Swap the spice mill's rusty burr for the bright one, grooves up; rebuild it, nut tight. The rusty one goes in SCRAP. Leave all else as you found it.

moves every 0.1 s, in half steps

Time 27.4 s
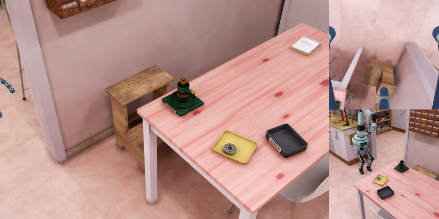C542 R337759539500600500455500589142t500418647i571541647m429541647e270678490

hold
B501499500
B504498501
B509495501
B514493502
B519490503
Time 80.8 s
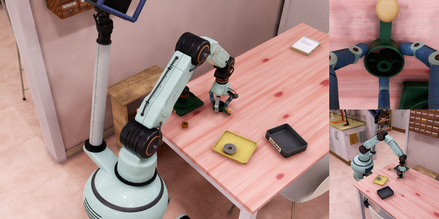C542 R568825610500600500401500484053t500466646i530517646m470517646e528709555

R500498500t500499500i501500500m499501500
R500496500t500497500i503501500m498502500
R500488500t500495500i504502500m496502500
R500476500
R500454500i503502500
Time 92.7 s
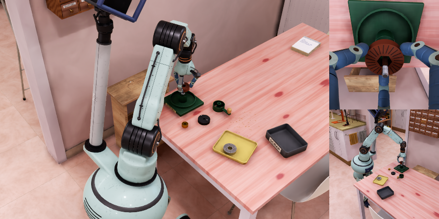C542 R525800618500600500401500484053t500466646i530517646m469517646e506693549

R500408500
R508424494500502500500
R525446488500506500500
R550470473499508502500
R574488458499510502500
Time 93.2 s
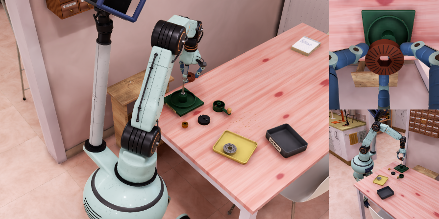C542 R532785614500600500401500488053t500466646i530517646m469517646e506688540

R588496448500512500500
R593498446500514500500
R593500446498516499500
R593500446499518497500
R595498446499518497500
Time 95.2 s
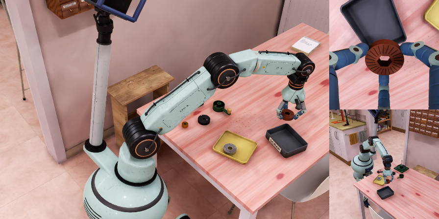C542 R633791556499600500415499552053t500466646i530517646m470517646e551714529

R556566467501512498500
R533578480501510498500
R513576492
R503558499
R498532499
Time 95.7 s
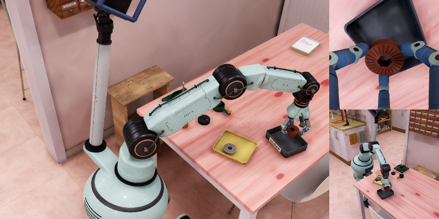C542 R640809552500600500418500557053t500466646i530517646m470517646e560725528

R498512499
hold
hold
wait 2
R498512506
R497530509
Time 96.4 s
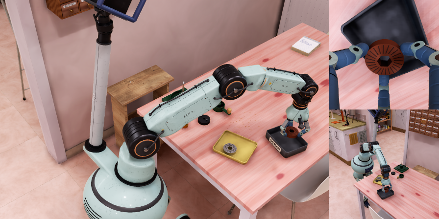C542 R640812553500600500418500557053t500466646i530517646m470517646e560726528

R497546508
R499550504500502500500
R497544501
R499532502
R500522500
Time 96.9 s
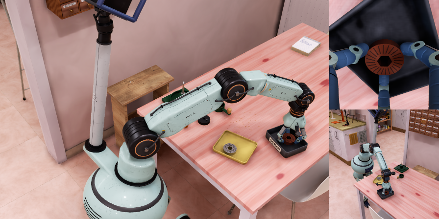C542 R639823554500600500419500558053t500466646i530517646m470517646e562731529

R500518500
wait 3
Rt500508498i490494497m511495497
Rt500503499i496498499m504498499
Rt500499500i501500500m499500500
R500498500t500497500i503501500m497501500
R500492500t500495500i504502500m496502500
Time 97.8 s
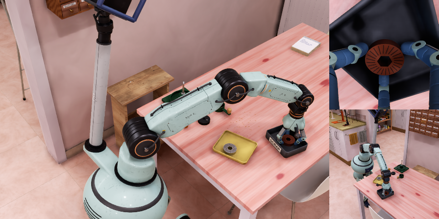C542 R639825554500600500419500558057t500465646i532518646m468518647e562732529

R500484500t500494500i505503500m495503500
R500470500i503502500m498502500
R500460500t500498500i501501500m499501500
R500456500
R496458499
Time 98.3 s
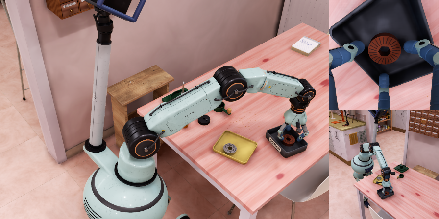C542 R639816554500600500419500558066t500459646i536520646m464520647e561728529

R480466495500502500500
R457474489499506502500
R428480483500510500500
R405486480500512500500
R395492478499514502500
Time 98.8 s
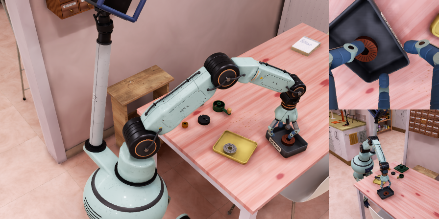C542 R625810550501600501423500563066t500459646i536520646m464520647e550711527

R392496475499516502500
R394498476499516502500
R392500475499518502500
R392502475499518502500
R394504476499516502500
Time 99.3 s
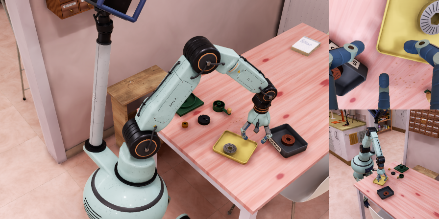C542 R596810543501600500434500575066t500459646i536520646m464520647e531693523

R396506476499514502500
R405510480499512502500
R431514484499510502500
R459516490499508502500
R480512495499506502500
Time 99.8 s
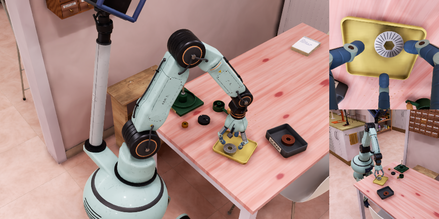C542 R574813538500600500442500582066t500459646i536520646m464520647e520686521

hold
hold
hold
R499518504
R497536508
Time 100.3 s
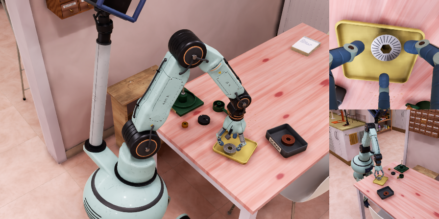C542 R573816539500600500443500582066t500459646i536520646m464520647e521686521

R499544508
R501544504
R499536502
R498524499
R498512499
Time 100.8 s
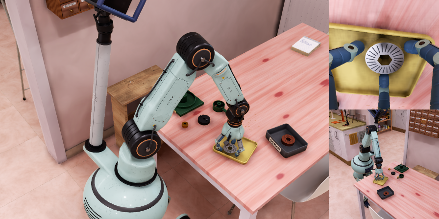C542 R573825540500600500443500582066t500459646i536520646m464520647e527691524

hold
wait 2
Rt500505500i496498500m504498500
hold
Rt500505500i496498500m504498500
Rt500504500i496498500m504498500
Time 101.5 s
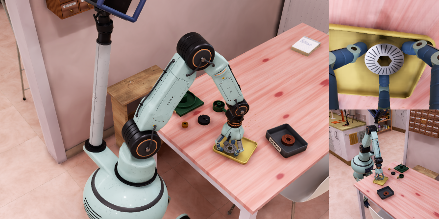C542 R573825540500600500443500582057t500464646i532518646m468518647e528691524

Rt500504500i496498500m504497500
Rt500499500i501500500m501499500
Rt500504499i495497499m505497499
Rt500508498i489494497m511494497
Rt500512497i485491495m514492495
Rm514492495
R500494500
R500484500
R502468501
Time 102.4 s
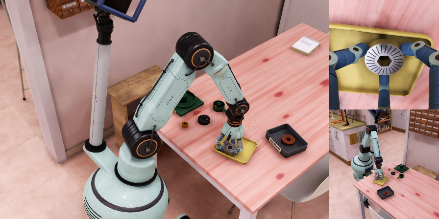C542 R573823540500600500443500582053t500466646i530517646m470517646e527690524

R502454501
R499432504
R495408509
R489400519
R479406535
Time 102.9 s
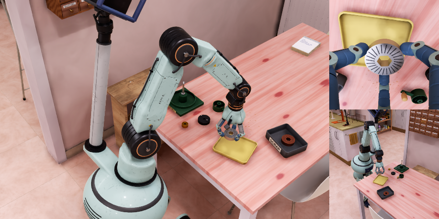C542 R571802543500600500443500582053t500466646i530517646m470517646e513683519

R468416555
R458432570
R451452580
R448470588
R444484593
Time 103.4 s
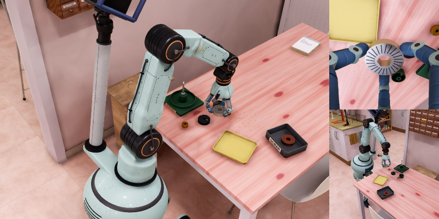C542 R559788563500600499443501582053t500466646i530517646m470517646e502679517

R443494595
R442500594
R442504594
R442506594
R443504595
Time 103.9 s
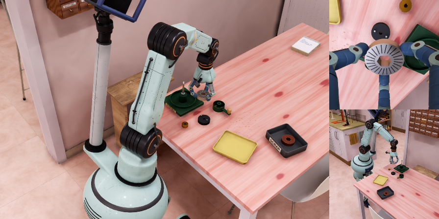C542 R543788588500600499443501582053t500466646i530517646m470517646e504681524

R443504595
R442504594
R442504592
R446504587
R455504573
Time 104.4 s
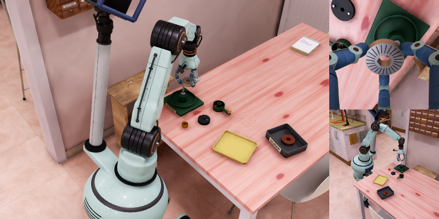C542 R528789613500600499443501582053t500466646i530517646m471517646e505687538

R469504553
R481502529
R492500512
hold
hold
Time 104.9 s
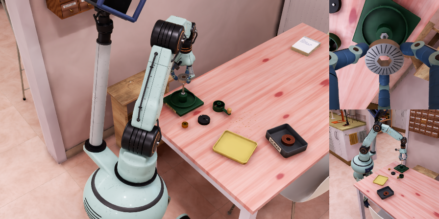C542 R524789618500600500443500582053t500466646i530517646m471517646e505689544

R501514498502504501500
R501532498
R500554500500504500500
R500566500
R500566500500500500500
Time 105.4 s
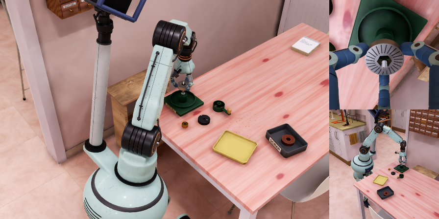C542 R524802618500600500446500584053t500466646i530517646m471517646e506692548

R499556497
R499538497
R501524498
R502514501
R500512500m512491496
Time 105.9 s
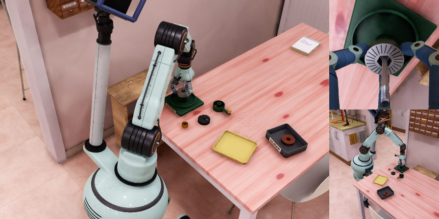C542 R524811618500600500445500584053t500466646i530517646m470517646e508695552

R500508500
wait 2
Rt500505498i493496498m507496498
Rt500499500i500499500m501500500
Rt500498500i502501500m498501500
R500496500t500496500i504502500m497502500
R500490500t500495500i505503500m495503500
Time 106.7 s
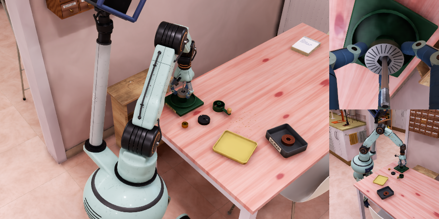C542 R524811618500600500445500584058t500463646i532518646m468518647e508696552

R500480500i503502500
R500464500
R500448500m499501500
R500430500
R501422498
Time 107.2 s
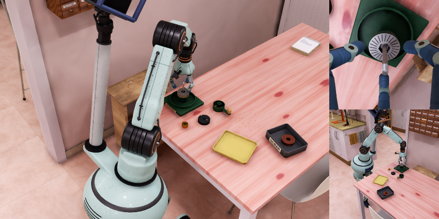C542 R524799618500600500445500584065t500459646i535520646m464520647e506691547

R508432490
R516448478
R534470457
R550488437
R556498424
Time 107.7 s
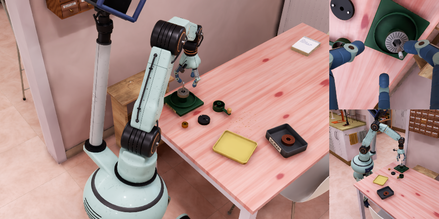C542 R531788609500600501445499584066t500459646i535520646m464520647e505686537

R559502421
R556516424
R551534433
R539558448
R528576461
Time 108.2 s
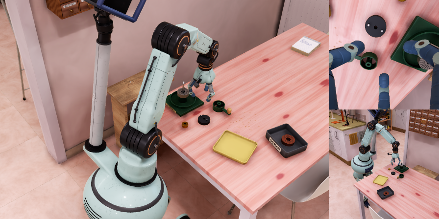C542 R545795591499600501445499584066t500459646i535520646m464520647e508684530

R519586475
R511582487
R504566495
R501542498
R499522497
